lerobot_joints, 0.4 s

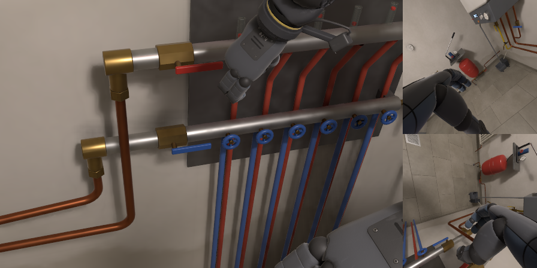R joints 11 123 12 111 101 -80 -9, 392 -481 1204, -18 -60 -78, 85 30 -43, 37, tips 17 14 106, 26 67 107, 7 67 107. L joints 132 0 -81 75 87 -98 74, 474 -57 1290, 0 0 -100, -100 0 0, 83, tips 17 11 104, 26 -92 107, 7 -92 107. Torso joints 335. Camera 641 102 1634, -22 -72 -66, -97 26 3
{"right_j1.pos": 10.8, "right_j2.pos": 122.7, "right_j3.pos": 12.5, "right_j4.pos": 111.5, "right_j5.pos": 101.1, "right_j6.pos": -80.2, "right_j7.pos": -9.5, "right_grip.pos": 45, "right_thumb_x.pos": 16.8, "right_thumb_y.pos": 14.2, "right_thumb_z.pos": 105.6, "right_index_x.pos": 26.3, "right_index_y.pos": 67.3, "right_index_z.pos": 106.8, "right_middle_x.pos": 7.2, "right_middle_y.pos": 67.3, "right_middle_z.pos": 106.8, "left_j1.pos": 132.0, "left_j2.pos": 0.5, "left_j3.pos": -81.3, "left_j4.pos": 75.1, "left_j5.pos": 86.6, "left_j6.pos": -98.1, "left_j7.pos": 74.2, "left_grip.pos": 100, "left_thumb_x.pos": 16.8, "left_thumb_y.pos": 10.8, "left_thumb_z.pos": 104.2, "left_index_x.pos": 26.3, "left_index_y.pos": -91.8, "left_index_z.pos": 106.5, "left_middle_x.pos": 7.2, "left_middle_y.pos": -91.8, "left_middle_z.pos": 106.5, "t1.pos": 335.1}

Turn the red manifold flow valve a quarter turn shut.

{"right_j1.pos": 2.9, "right_j2.pos": 125.6, "right_j3.pos": 7.4, "right_j4.pos": 116.7, "right_j5.pos": 88.3, "right_j6.pos": -79.6, "right_j7.pos": -26.9, "right_grip.pos": 32, "right_thumb_x.pos": 16.8, "right_thumb_y.pos": 23.0, "right_thumb_z.pos": 104.5, "right_index_x.pos": 26.3, "right_index_y.pos": 58.2, "right_index_z.pos": 104.6, "right_middle_x.pos": 7.2, "right_middle_y.pos": 61.2, "right_middle_z.pos": 105.6, "left_j1.pos": 132.0, "left_j2.pos": 0.5, "left_j3.pos": -81.3, "left_j4.pos": 75.1, "left_j5.pos": 86.6, "left_j6.pos": -98.1, "left_j7.pos": 74.2, "left_grip.pos": 100, "left_thumb_x.pos": 16.8, "left_thumb_y.pos": 10.8, "left_thumb_z.pos": 104.2, "left_index_x.pos": 26.3, "left_index_y.pos": -91.8, "left_index_z.pos": 106.5, "left_middle_x.pos": 7.2, "left_middle_y.pos": -91.8, "left_middle_z.pos": 106.5, "t1.pos": 335.1}
